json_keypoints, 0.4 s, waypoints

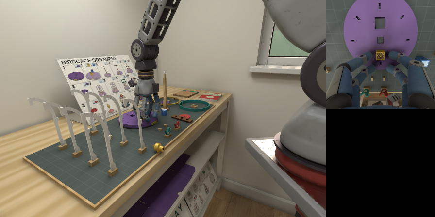R 673 -366 845, 1 0 -100, -58 -81 -1, 38, tips 18 -27 146, 18 27 147, -18 21 146, -18 -21 147. Base. Camera 641 311 1105, -4 -94 -33, -100 5 -2
{"arm": {"points": [671.2, -366.7, 964.6, 689.5, -342.8, 844.9, 655.9, -389.5, 844.3], "thumb": [18.4, -26.7, 146.5], "index": [18.4, 26.8, 146.5], "middle": [-18.4, 21.4, 146.5], "ring": [-18.4, -21.4, 146.5]}, "base": [0.0, 0.0, 0.000]}

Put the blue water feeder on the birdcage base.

{"arm": {"points": [671.2, -366.7, 964.6, 687.7, -345.2, 844.9, 657.7, -387.1, 844.3], "thumb": [18.4, -24.1, 146.4], "index": [18.4, 23.7, 146.6], "middle": [-18.4, 24.2, 146.6], "ring": [-18.4, -23.4, 146.5]}, "base": [0.0, -0.1, 0.000]}
